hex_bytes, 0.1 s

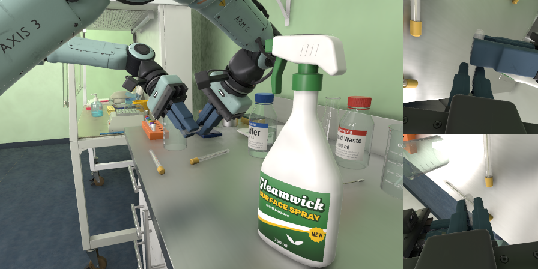R 3 141 629, -49 75 44, 56 66 -51, 10. L -28 142 607, 56 66 -51, 49 -75 -44, 9. Camera 240, 0 25 97, 100 1 0

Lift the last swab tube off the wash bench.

8048027FD800800800A88800800800800800800FEB
